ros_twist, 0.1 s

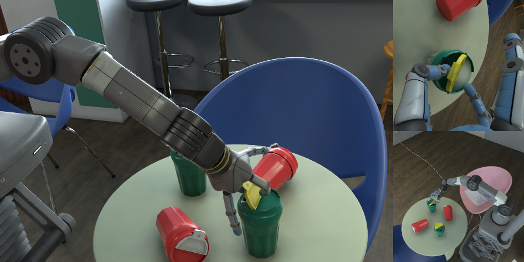R 599 121 880, 32 49 -81, 94 -27 21, 33, tips 0 -25 122, 84 0 117, 0 22 121, -84 0 117. Camera 804 -596 1462, -34 79 -51, 94 34 -9

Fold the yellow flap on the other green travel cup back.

twist: {linear: {x: 0.071, y: 0.002, z: 0.067}, angular: {x: -0.16, y: -0.33, z: -0.02}}
gripper: {position: 0.045}
thumb: {thumb_x: 0.000, thumb_y: 0.000, thumb_z: 0.000}
index: {index_x: 0.012, index_y: 0.000, index_z: -0.008}
middle: {middle_x: 0.000, middle_y: 0.000, middle_z: 0.000}
ring: {ring_x: -0.012, ring_y: 0.000, ring_z: -0.008}
